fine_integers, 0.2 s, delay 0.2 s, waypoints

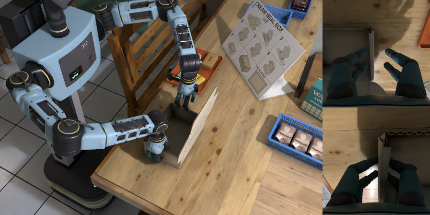R 513 -90 30, 0 0 -100, 1 100 0, 3, tips 19 0 128, 19 19 129, -19 19 129, -19 0 127. L 512 162 105, 0 0 -100, 1 100 0, 37, tips 19 26 131, 19 -27 131, -19 -27 131, -19 26 131. Base. Camera 850 -695 1139, -30 57 -76, 88 48 1
51270,-8983,2998,220,31391,-30,294,1860,-44,12774,1857,1870,12904,-1857,1873,12899,-1857,-45,12742,51205,16193,10520,-189,-31391,-30,3723,1853,2630,13063,1857,-2713,13078,-1857,-2688,13129,-1857,2648,13074,0,0,0

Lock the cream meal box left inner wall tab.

51275,-8945,3113,231,31434,28,0,1860,1461,11870,1857,-885,11494,-1857,-799,11606,-1857,2275,11057,51202,16619,10769,-172,-31391,-16,3761,1853,2650,13066,1857,-2744,13082,-1857,-2628,13128,-1857,2657,13057,-2,-2,-1
